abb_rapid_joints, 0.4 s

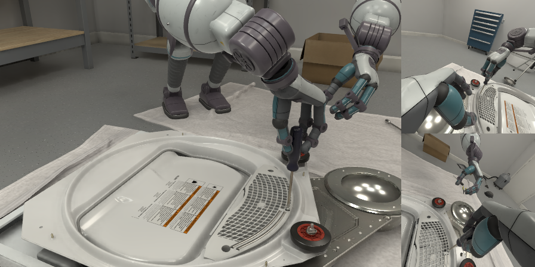R joints 109 17 -68 38 102 -73 -91, 962 -96 269, 1 2 -100, -16 99 1, 14, tips 21 40 153, 34 75 154, 8 73 154. L joints 88 48 -69 93 70 -19 44, 823 97 283, -7 -71 -70, -100 9 0, 46, tips 21 -25 153, 34 -91 155, 9 -92 154. Torso joints 17. Camera 1542 -504 600, -86 30 -41, 33 94 0
T_ROB_R: MoveAbsJ [109.2,16.8,-67.9,37.8,102.2,-72.7,-91.3], vmax, fine, tool0;
T_ROB_R: g_MoveTo 14.0;
T_ROB_R: Set_thumb [21.5,39.6,152.7];
T_ROB_R: Set_index [34.1,75.1,153.8];
T_ROB_R: Set_middle [8.3,73.0,153.5];
T_ROB_L: MoveAbsJ [87.6,48.3,-69.2,93.2,69.8,-18.7,44.0], vmax, fine, tool0;
T_ROB_L: g_MoveTo 46.5;
T_ROB_L: Set_thumb [21.4,-24.6,153.2];
T_ROB_L: Set_index [33.8,-91.2,154.5];
T_ROB_L: Set_middle [9.3,-91.7,154.2];
Set_torso [16.8];

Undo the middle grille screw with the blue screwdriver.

T_ROB_R: MoveAbsJ [111.4,11.2,-68.5,26.9,101.8,-79.4,-102.5], vmax, fine, tool0;
T_ROB_R: g_MoveTo 0.3;
T_ROB_R: Set_thumb [23.1,58.6,146.7];
T_ROB_R: Set_index [30.5,62.0,149.2];
T_ROB_R: Set_middle [9.0,66.8,151.7];
T_ROB_L: MoveAbsJ [87.6,48.2,-69.3,93.1,70.1,-18.6,43.8], vmax, fine, tool0;
T_ROB_L: g_MoveTo 46.9;
T_ROB_L: Set_thumb [21.6,-24.1,153.3];
T_ROB_L: Set_index [33.8,-91.3,154.5];
T_ROB_L: Set_middle [9.4,-91.8,154.2];
